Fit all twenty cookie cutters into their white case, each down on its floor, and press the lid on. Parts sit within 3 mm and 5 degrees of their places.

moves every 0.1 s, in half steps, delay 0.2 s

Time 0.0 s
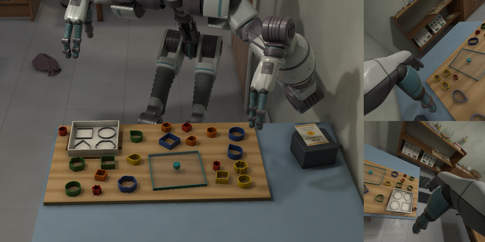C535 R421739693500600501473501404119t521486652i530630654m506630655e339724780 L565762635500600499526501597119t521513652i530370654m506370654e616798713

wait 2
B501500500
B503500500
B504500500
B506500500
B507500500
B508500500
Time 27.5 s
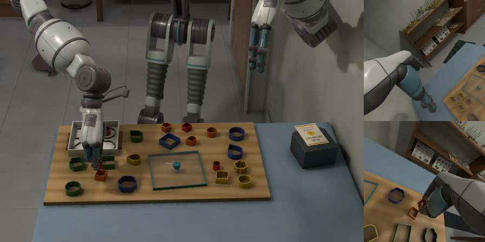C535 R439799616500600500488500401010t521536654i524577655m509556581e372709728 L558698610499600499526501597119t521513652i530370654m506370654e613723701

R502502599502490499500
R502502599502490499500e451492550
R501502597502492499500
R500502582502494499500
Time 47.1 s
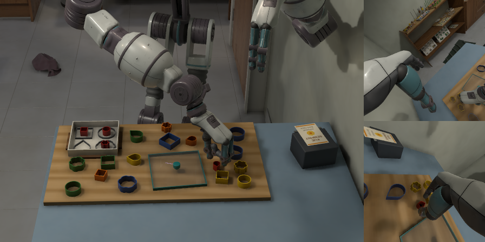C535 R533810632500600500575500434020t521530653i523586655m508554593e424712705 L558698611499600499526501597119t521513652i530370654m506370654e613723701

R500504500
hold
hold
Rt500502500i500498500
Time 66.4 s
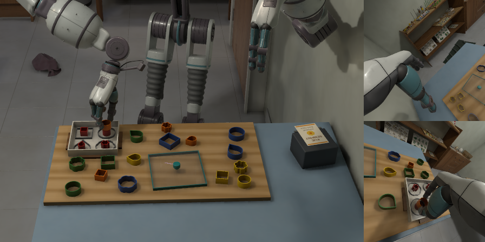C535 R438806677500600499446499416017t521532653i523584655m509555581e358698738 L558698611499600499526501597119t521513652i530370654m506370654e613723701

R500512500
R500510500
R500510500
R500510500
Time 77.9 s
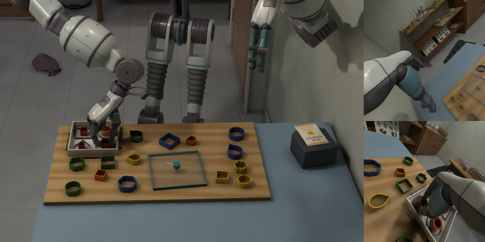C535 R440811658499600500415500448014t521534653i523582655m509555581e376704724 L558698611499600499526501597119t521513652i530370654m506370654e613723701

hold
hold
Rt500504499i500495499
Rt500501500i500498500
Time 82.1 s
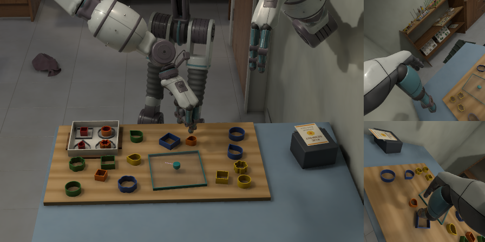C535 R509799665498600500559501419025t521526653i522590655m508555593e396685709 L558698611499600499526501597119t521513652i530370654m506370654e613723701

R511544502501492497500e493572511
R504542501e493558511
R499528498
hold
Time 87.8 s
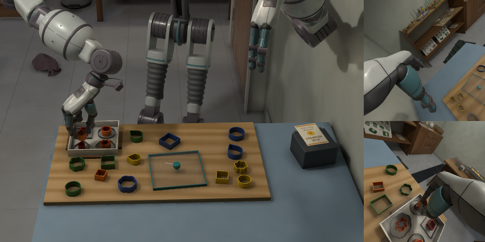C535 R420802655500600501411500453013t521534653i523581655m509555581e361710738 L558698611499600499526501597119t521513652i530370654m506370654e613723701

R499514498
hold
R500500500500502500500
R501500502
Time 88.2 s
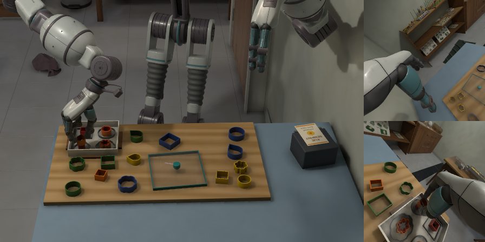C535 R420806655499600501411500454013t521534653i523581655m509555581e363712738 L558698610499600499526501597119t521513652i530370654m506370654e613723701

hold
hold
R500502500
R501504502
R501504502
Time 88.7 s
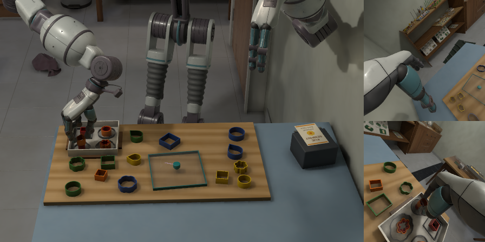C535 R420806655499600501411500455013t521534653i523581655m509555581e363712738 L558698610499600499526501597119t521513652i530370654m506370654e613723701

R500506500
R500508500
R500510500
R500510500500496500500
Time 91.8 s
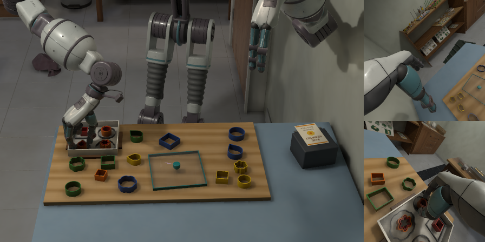C535 R420812656499600501413500450021t521529653i523587655m509554589e363715739 L558698611499600499526501597119t521513652i530370654m506370654e613723701

R500472500t500497500
R499456498
R503452495500502500500
R508458487500508500500
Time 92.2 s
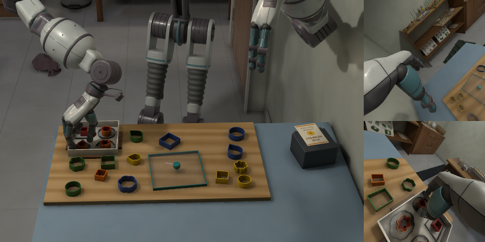C535 R420810655499600501413500450023t521528653i522589655m509554592e362714739 L558698610499600499526501597119t521513652i530370654m506370654e613723701

R516464473500516500500
R524474458500526500500
R530488446500534500500
R535498440500538500500
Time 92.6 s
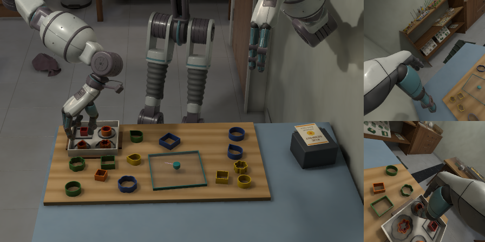C535 R421801653500600500411500455025t521526653i522589655m509554593e364710736 L558698611500600499526501597119t521513652i530370654m506370654e613723701

R536502439501538502500
R536500439501538502500
R536500439500538500500
R536500437498538501500
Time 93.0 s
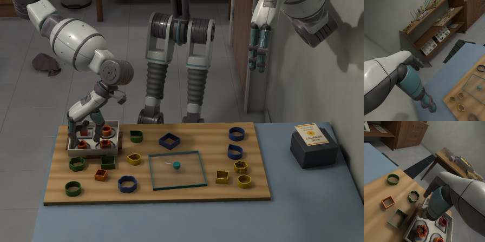C535 R428799641500600501402500480025t521526653i522589655m509554593e378714725 L558698610500600499526501597119t521513652i530370654m506370654e613723701

R536500437498538501500
R531500443500536500500
R526498453498530501500
R520510466498522501500
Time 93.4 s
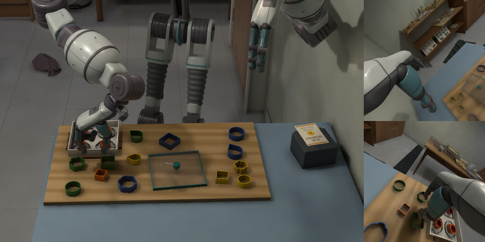C535 R435799628500600501400500507025t521526653i522589655m509554593e398717715 L558698611500600499526501597119t521513652i530370654m506370654e613723701

R514526478498514501500
R506540487
R503544495499502503500
R499534498
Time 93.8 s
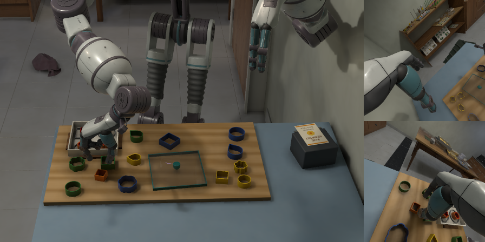C535 R440801620501600501403500525025t521526653i522589655m509554593e414718710 L558698610500600499526501597119t521513652i530370654m506370654e613723701

R502516499
R499502498
hold
hold
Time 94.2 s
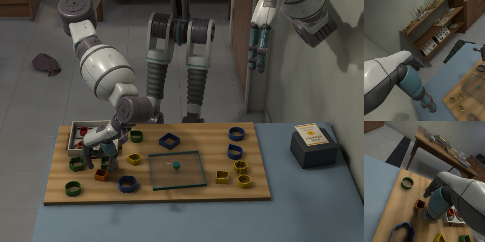C535 R440808620499600501403499526025t521526653i522589655m509554593e418721710 L558698610499600499526501597119t521513652i530370654m506370654e613723701

R500512500499502498500
R500522500
R500526500
R500520500
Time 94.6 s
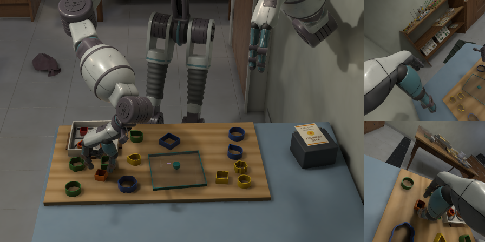C535 R440809619500600500403500526025t521526653i522589655m509554593e418721710 L558698611499600499526501597119t521513652i530370654m506370654e613723701

R500512500
hold
hold
hold
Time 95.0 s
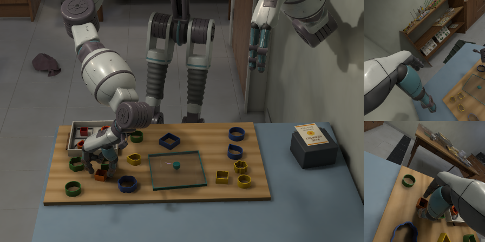C535 R440813620500600500404500527025t521526653i522589655m509554593e420723710 L558698610499600499526501597119t521513652i530370654m506370654e613723701

Rt500505500i500494500
Rt500506500i501493500
Rt500506500i501493500
Rt500505500i501495500
Rt500504500
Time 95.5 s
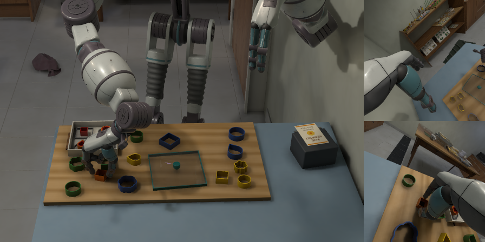C535 R440813619500600500404500527019t521530653i522585655m509554593e420723710 L558698610499600499526501597119t521513652i530370654m506370654e613723701

Rt500502499i500496499
Rt501505499i501492498m500500497
Rm500499496
Rt501507499m500500496
Rm500500496
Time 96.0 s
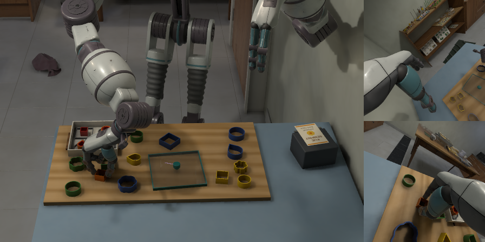C535 R440813619500600500404500527015t521532653i523581655m509554592e420723710 L558698611499600499526501597119t521513652i530370654m506370654e613723701

Rm500500496
Rm500500496
hold
R500490500m500500497
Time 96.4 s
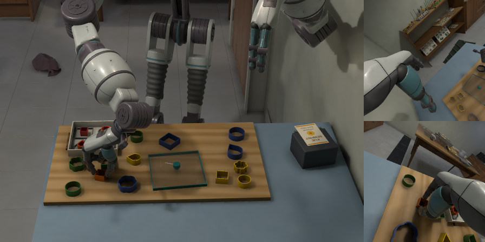C535 R440813619500600500404500527014t522533654i523580655m509554586e420723710 L558698611499600499526501597119t521513652i530370654m506370654e613723701

R500472500
R499456503m500501497
R495452510
R489456525500496500500
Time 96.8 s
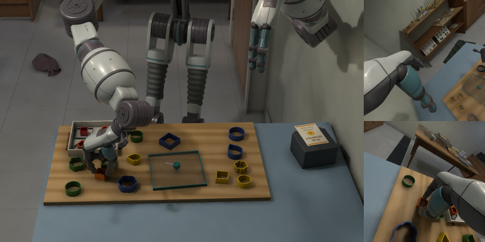C535 R440811619500600500404500526014t522533654i523580655m509554583e419722710 L558698610499600499526501597119t521513652i530370654m506370654e613723701

R482456542500494500500
R474466561502490499500e408466521
R469484582502488499500e398444522
R462496595502486499500e399430526
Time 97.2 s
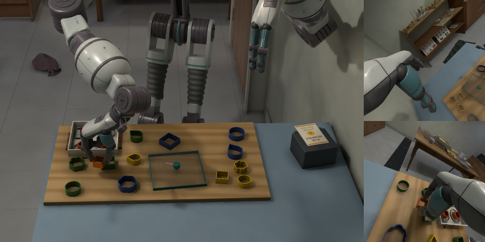C535 R438801624500600499403500524015t522533654i523580655m509555581e408718712 L558698610499600499526501597119t521513652i530370654m506370654e613723701

R460502602504486499500e404448534
R462500599504488499500
R462504601504488499500
R462502599504486499500
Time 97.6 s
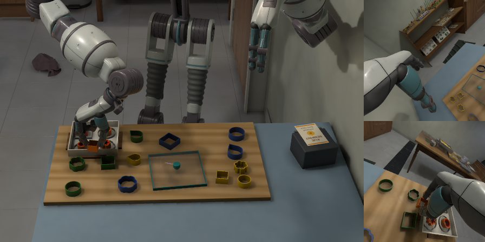C535 R431799642500600499401500515015t522533654i523580655m509555581e387706717 L558697610499600499526501597119t521513652i530370654m506370654e613723701

R462500599504486499500
R466502592504488499500
R471502577501490497500
R478508554502492499500
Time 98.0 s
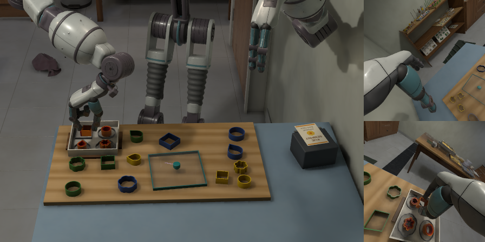C535 R424799663500600500400500505015t522533654i523580655m509555581e370704728 L558698610499600499526501597119t521513652i530370654m506370654e613723701

R487520536
R493530517502498499500
R498532507
R499526503
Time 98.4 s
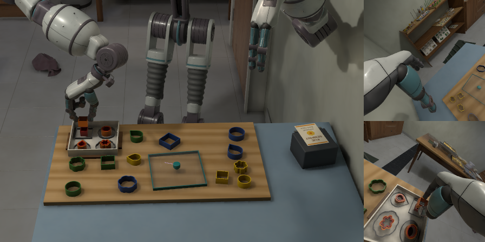C535 R419801675501600500400501499015t522533654i523580655m509555581e361704736 L558697611499600499526501597119t521513652i530370654m506370654e613723701

hold
hold
hold
hold
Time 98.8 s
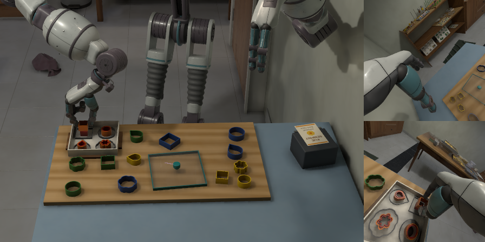C535 R419806676501600501400501499015t522533654i523580655m509555581e361706737 L558698610499600499526501597119t521513652i530370654m506370654e613723701

R500502500
hold
R501504502
R503506501
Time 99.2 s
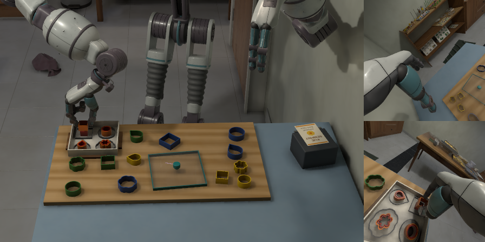C535 R419806676501600501400501499015t522533654i523580655m509555581e361706737 L558698610499600499526501597119t521513652i530370654m506370654e613723701

R502508499
R500510500
R498510501
R498512501
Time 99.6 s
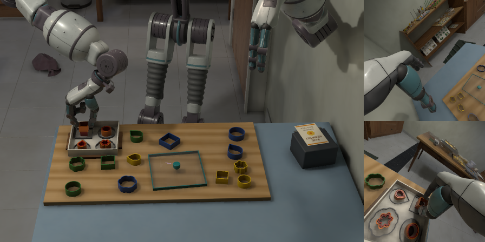C535 R419807676501600501400501499015t522533654i523580655m509555581e362707737 L558698611499600499526501597119t521513652i530370654m506370654e613723701

R500510500
R500512500
R500510500
R500510500
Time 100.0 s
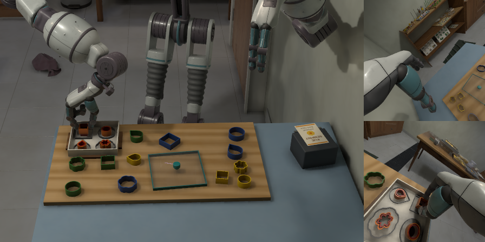C535 R419809677501600501400501499015t522533654i523580655m509555581e362708737 L558698611499600499526501597119t521513652i530370654m506370654e613723701

R502510499
R500510500
hold
R500500500
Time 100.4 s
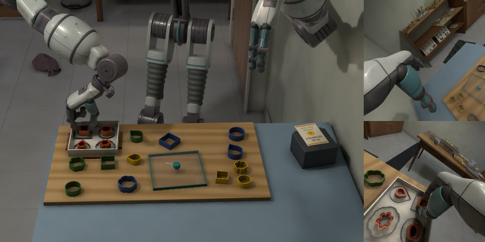C535 R419811677501600501400501499015t522533654i523580655m509555581e363709737 L558698611499600499526501597119t521513652i530370654m506370654e613723701

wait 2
Rt500503499i500497499
Rt500501500i500499500
Rt500499500i500501500
hold
Rt500499500i500501500
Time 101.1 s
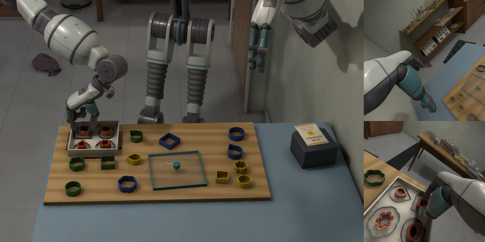C535 R419812677501600501400501499016t521532654i523581655m509555581e363709737 L558698610499600499526501597119t521513652i530370654m506370654e613723701

Rt500499500i500501500
Rt500496500i499504500
hold
Rt500499500m500499505
Ri500503500
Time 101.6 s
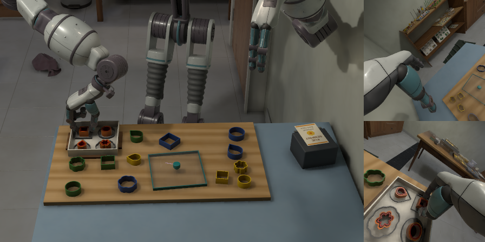C535 R419812677501600501400501499020t521529654i523584655m509555581e363709737 L558698611499600499526501597119t521513652i530370654m506370654e613723701

Rm500500503
Ri500503500
Ri500503500
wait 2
R498482501t500497500i499507500m500500503
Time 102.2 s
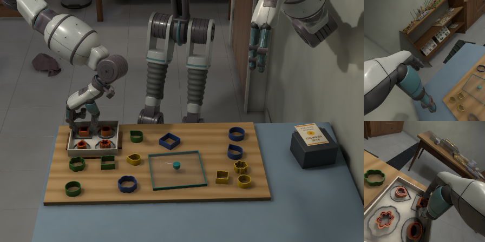C535 R419812677501600501400501499021t521529654i523585655m509554585e363709736 L558698611499600499526501597119t521513652i530370654m506370654e613723701

R500462500500498500500t500494500i498511500m500500506
R505450496500496500500t500492500i498513500m500500506
R513454496500494500500i499506500m500500504
R531462485500488500500i500499500m500500502
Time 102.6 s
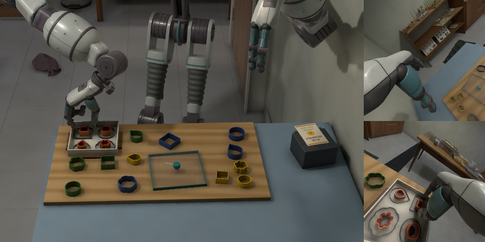C535 R419807676501600501400501498029t521525654i522594655m509554589e362707737 L558698610499600499526501597119t521513652i530370654m506370654e613723701

R551470476500480500500
R575484464501470502500m500500501
R590494459501464502500
R597498455500462500500
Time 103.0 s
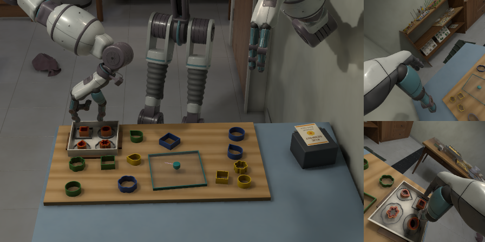C535 R427799673501600501401501487034t521521654i521596655m509554592e364703734 L558698611500600499526501597119t521513652i530370654m506370654e613723701

R597498455499462498500
R597500455497462499500
R595500455497460499500
R595500455499460498500
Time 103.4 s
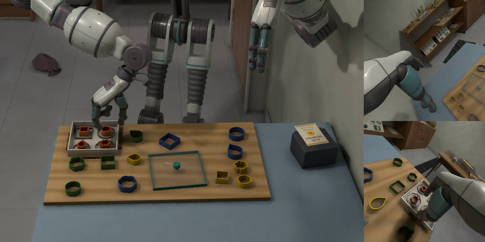C535 R446799663500600502408501461034t521520654i521596655m509554593e376702723 L558698610500600499526501597119t521513652i530370654m506370654e613723701

R597500455499460498500
R597500455497462499500
R597500455497462499500
R597498455497460499500
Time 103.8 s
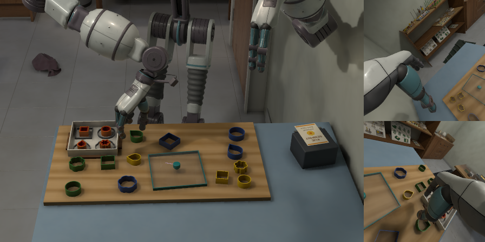C535 R466799654500600502423501437034t521520654i521596655m509554593e389701715 L558698611500600499526501597119t521513652i530370654m506370654e613723701

R597498455499460498500
R597500455499462498500
R597500455497462499500
R597500455497460499500
